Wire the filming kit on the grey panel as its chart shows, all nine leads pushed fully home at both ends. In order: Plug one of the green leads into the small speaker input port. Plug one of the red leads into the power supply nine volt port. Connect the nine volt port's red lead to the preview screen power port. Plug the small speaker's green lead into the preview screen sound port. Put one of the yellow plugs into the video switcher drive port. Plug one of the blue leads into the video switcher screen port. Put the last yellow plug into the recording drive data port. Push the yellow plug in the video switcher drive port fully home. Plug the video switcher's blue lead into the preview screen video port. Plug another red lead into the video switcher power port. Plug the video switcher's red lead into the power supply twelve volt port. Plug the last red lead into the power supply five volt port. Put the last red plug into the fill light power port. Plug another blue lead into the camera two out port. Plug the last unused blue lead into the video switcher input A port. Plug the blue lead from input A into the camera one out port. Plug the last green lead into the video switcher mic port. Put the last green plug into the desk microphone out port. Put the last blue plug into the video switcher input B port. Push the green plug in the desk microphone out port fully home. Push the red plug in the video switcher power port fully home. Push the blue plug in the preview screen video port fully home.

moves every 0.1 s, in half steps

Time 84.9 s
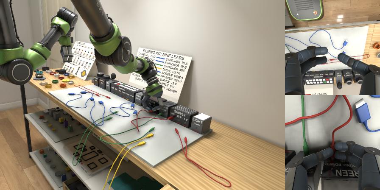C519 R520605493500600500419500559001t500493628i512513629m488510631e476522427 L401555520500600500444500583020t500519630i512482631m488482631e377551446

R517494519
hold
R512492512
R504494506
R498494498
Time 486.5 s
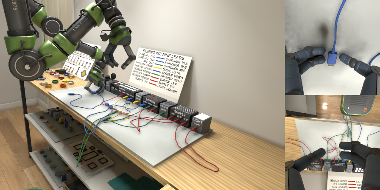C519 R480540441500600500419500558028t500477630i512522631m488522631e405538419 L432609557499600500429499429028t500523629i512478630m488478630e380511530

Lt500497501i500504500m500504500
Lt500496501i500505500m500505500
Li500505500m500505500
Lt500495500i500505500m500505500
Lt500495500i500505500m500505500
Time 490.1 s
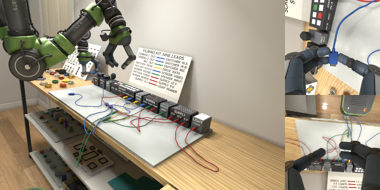C519 R480540441500600500419500558028t500477630i512522631m488522631e406538419 L431574557545584530451551429013t500517628i512487630m488488630e344535508

L498450498509496484500t500491497
L498462498506498488500
L498474498504498492500t500491496
hold
hold
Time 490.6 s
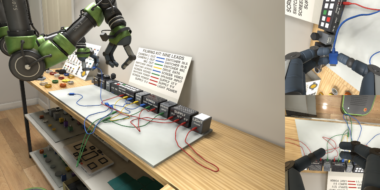C519 R480540441500600500419500558028t500477630i512522631m488522631e406538419 L432568557550580533456557430013t500518629i512487630m488488630e341536506

L498498498500500498500
hold
hold
L496500500
R498508498e500508500 L496506500e502508500
R498522498e500522500 L498520500e502522500
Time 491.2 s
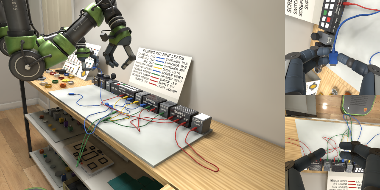C519 R480541441500600500419500558028t500477630i512522631m488522631e405538419 L432569557550580533457557430013t500518629i512487630m488488630e340536506

R498540500e500540500 L498540500e502538500
R498556500e496550498 L498556500e500550500
R498564500e494556498 L498564500e498556500
R496562500e496558498 L498562498e500558500
R496560498e498558498 L498562498e500558500
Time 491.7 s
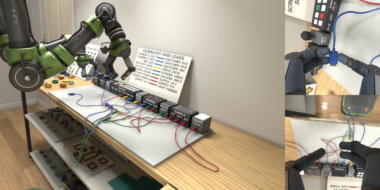C519 R480552441500600500419500558028t500477630i512522631m488522631e405546419 L432580557550580533456557430013t500518629i512487630m488488630e340545506

R496556498e500558500 L498556498e500558500
R498556498e500558500 L498556498e502558500
R498558500e500558500 L498556500e502558500
R498556500e502558500 L498556500e502558500
R498552500e504558502 L498552500e502558502
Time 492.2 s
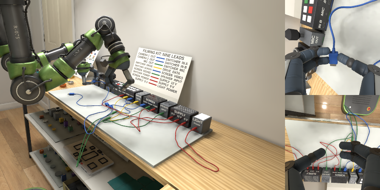C519 R479563441500600500419500558028t500477630i512522631m488522631e404558419 L432591557550580533456557430013t500518629i512487630m488488630e340556506

R498542498e510558506 L498542500e504558502
R498528498e510542504 L498528498
hold
hold
hold
R498500500 L498500500
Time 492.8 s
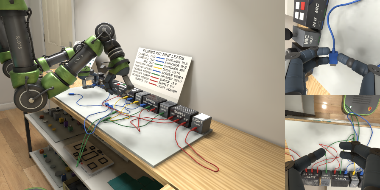C519 R479568441500600500419500558028t500477630i512522631m488522631e406565419 L432596556550580533456557430013t500518629i512487630m488488630e340563506

hold
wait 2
L498500502504508498500
L496498506508518496500
L494500512512530494500
L491500514514540495500
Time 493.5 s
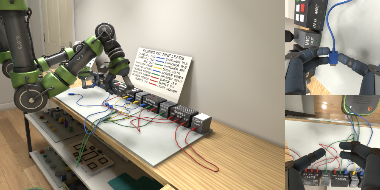C519 R480568441500600500419500558028t500477630i512522631m488522631e406565419 L431596557554578532452560435013t500518629i512487630m488488630e339564506

L489500518518550497500
L489500522522558499500
L487500522526564503500
L487500524528568507500
L487500524528570511500
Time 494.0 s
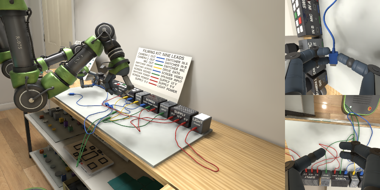C519 R479568441500600500419500558028t500477630i512522631m488522631e406565419 L430596561564574520434567467013t500518629i512487630m488488630e338564506

L489502524527572517500t500489494i500511492m500510494
L489502524525570521500t500487493i500512491m500511493
L491502522525570525500t500486492i500514491m500512493
L491502522523568529500
L491502522523568533500
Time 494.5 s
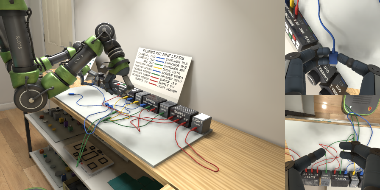C519 R480568441500600500419500558028t500477630i512522631m488522631e406565419 L428597565559580503420559513013t500517628i512487630m488488630e343562510

L491502522521566537500
L489502522519564541500
L489504520516562545500
L489504520516560547500
L489506518514554545500
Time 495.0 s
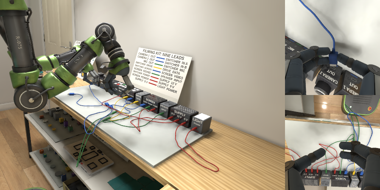C519 R479568441500600500419500558028t500477630i512522631m488522631e406565419 L426598570535594493423533554013t500517628i512487630m488488630e352559515

L491508518513550540500
L495512520509540534500
L503516520507532526500
L511522522505522518500
L517526525
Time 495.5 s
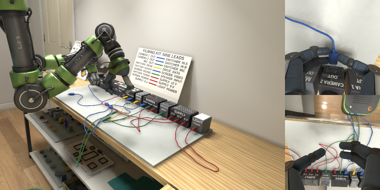C519 R480568441500600500419500558028t500477630i512522631m488522631e405565419 L425601574511599492435513575013t500517628i512487630m488488630e359556518

L517526523502506506500
L515522519502502502500
L510514512
hold
hold
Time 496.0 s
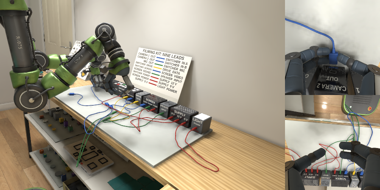C519 R480568441500600500419500558028t500477630i512522631m488522631e405565419 L428605577508599493437510577013t500517628i512487630m488488630e362554521

hold
hold
L504500504
L510502510t500487494
L514502513
L512500512
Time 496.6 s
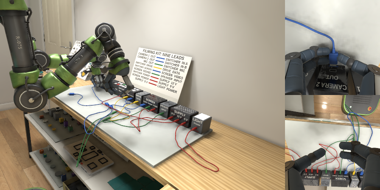C519 R479568441500600500419500558028t500477630i512522631m488522631e405565419 L430605578508599493437510577013t500517628i512487630m488488630e364553522

L512498512502502498500
L510498512
L510498510
L508498508500500500500
L508498508
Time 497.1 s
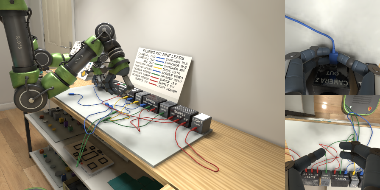C519 R479568441500600500419500558028t500477630i512522631m488522631e405565419 L432605581508599494437510577013t500517628i512487630m488488630e366551523

L508496508
L508496508
L508496510
L510496510
L512496512
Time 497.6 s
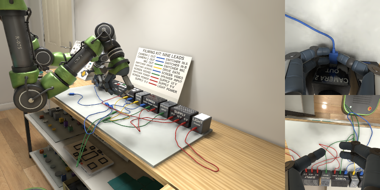C519 R479568441500600500419500558028t500477630i512522631m488522631e405565419 L433605582508599493437510577013t500517628i512487630m488488630e368550524

L513496515
L515496515
L515496517
L513496515
Lt500485490i500512493
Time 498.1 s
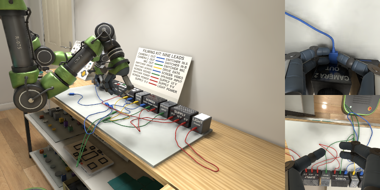C519 R479568441500600500419500558028t500477630i512522631m488522631e406565419 L434605583508599493437510577013t500517628i512486630m488488630e369549525

L511494514
hold
L512492512
L506494506
L498494498
L494496496
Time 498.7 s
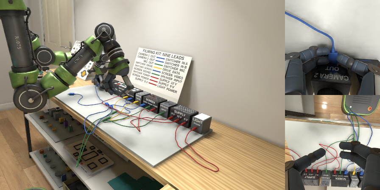C519 R479568441500600500419500558028t500477630i512522631m488522631e406565419 L434605583508599494437510577013t500516627i512486630m488487630e369549525

L492496494
hold
hold
hold
hold
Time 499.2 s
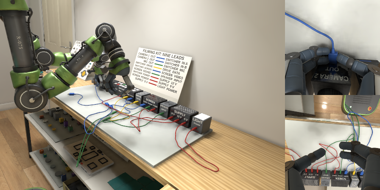C519 R480568442500600500419500558028t500477630i512522631m488522631e406565419 L434605582508599494437510577012t500516627i512486630m488487630e368550525

hold
Lt500490494i500510495m500510495
L498496498t500496498i500504498m500504498
Lt500501500i500499500m500499500
L498498498t500502500i500498500m500498500
Lt500503500i500497500m500497500
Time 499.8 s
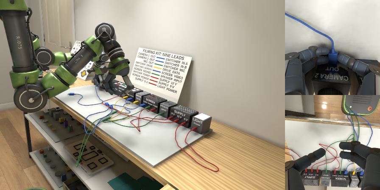C519 R479568441500600500419500558028t500477630i512522631m488522631e405565419 L434605582508599494437510577017t500518627i512485630m488485631e368550525

Li500497500
Lt500502500
Li500497500m500496499
Lt500500501
Lt500500502i500498500m500497500
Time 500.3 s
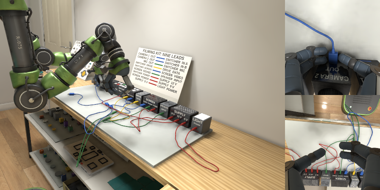C519 R480568441500600500419500558028t500477630i512522631m488522631e405565419 L434605582508599494437510577023t500521628i512481630m488481630e368550525

R498498500 L496494498
R494500512500494500500 L490480492t500501501
R491502528500486500500 L481464485
R484504547502476498500 L465448473
R478506565502468498500 L443438462500502500500
